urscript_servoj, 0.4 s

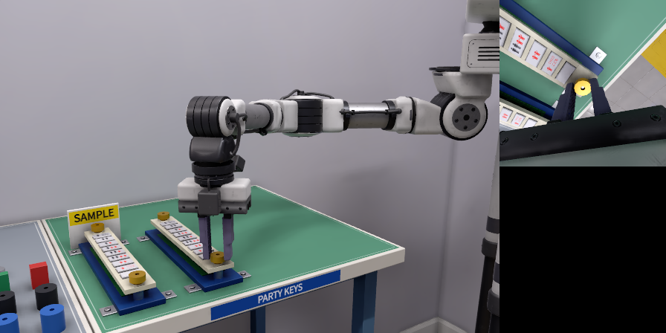R joints -23 90 -83 67 -91 96 167, 583 532 876, -2 -1 -100, -97 -24 2, 24. Torso joints 580. Base. Camera 239 1177 1186, 39 -89 -22, -92 -40 -1
servoj([-0.4065, 1.5673, -1.4554, 1.1772, -1.5951, 1.6811, 2.9152])
rq_move(199)
set_torso([0.580])
set_base([0.000, 0.000, 0.0000])

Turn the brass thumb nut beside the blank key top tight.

servoj([-0.4062, 1.5676, -1.4557, 1.1780, -1.5951, 1.6808, 2.9186])
rq_move(164)
set_base([0.000, 0.000, 0.0001])
